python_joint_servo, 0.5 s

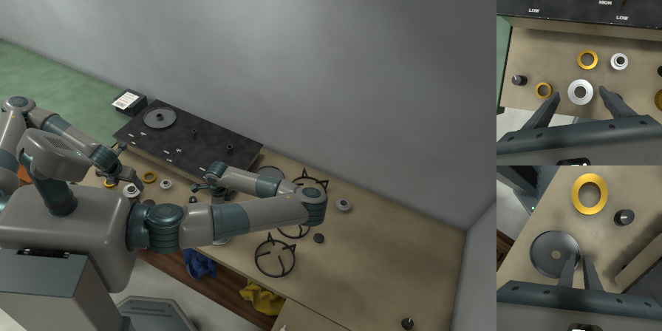R joints 70 72 -91 140 -109 82 154, 371 -340 878, 0 0 -100, 100 9 0, 19. L joints 90 21 -106 134 -120 83 -72, 457 35 920, 31 -5 -95, -17 -98 0, 98. Torso joints 735. Base. Camera -449 -463 2116, 66 2 -75, 7 -100 4
right.servo_j([1.228, 1.262, -1.592, 2.446, -1.909, 1.432, 2.692])
right.gripper.move(0.019)
left.servo_j([1.570, 0.363, -1.856, 2.344, -2.086, 1.456, -1.265])
left.gripper.move(0.098)
torso.move(0.735)
base.move(0.000, 0.000, 0.000)

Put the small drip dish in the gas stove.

right.servo_j([1.222, 1.260, -1.594, 2.441, -1.915, 1.427, 2.690])
right.gripper.move(0.000)
